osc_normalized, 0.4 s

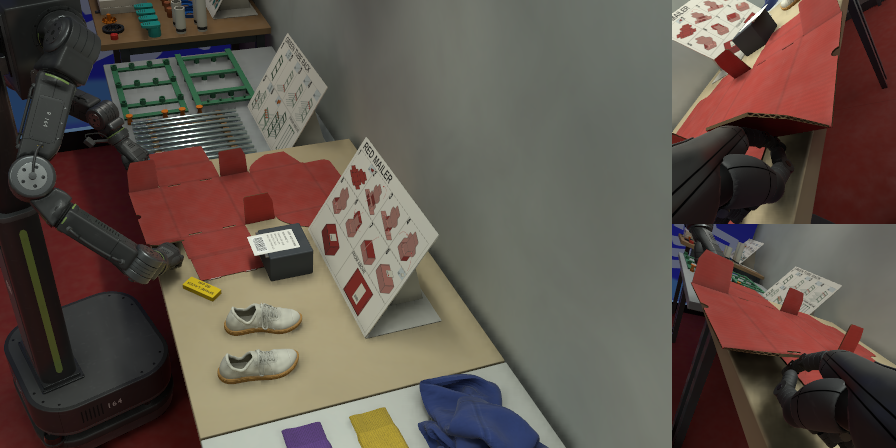R 138 -407 5, 8 37 -92, 86 45 25, 0, tips 28 66 79, 25 92 102, 5 34 54, -8 32 49, -19 31 46. L 237 -7 6, 0 -1 -100, -49 87 -1, 0, tips 28 -66 80, 24 -92 102, 4 -34 54, -8 -32 50, -18 -31 46. Base. Camera -369 -1810 1241, 47 64 -60, 82 -57 4

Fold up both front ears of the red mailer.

[0.068, 0.359, 0.240, -0.329, 0.067, 0.000, 1.00, 0.000, 0.000, 0.000, -0.007, 0.006, 0.000, 0.000, 0.000, 0.000, 0.000, 0.000, 0.000, 0.000, 0.000, 0.000, 0.000, 0.000, 0.000, 0.000, 0.000, 0.000, 1.00, 0.000, 0.000, 0.000, -0.006, 0.001, 0.000, 0.000, 0.000, 0.000, 0.000, 0.000, 0.000, 0.000, 0.000, 0.000, 0.000, 0.000, 0.000]
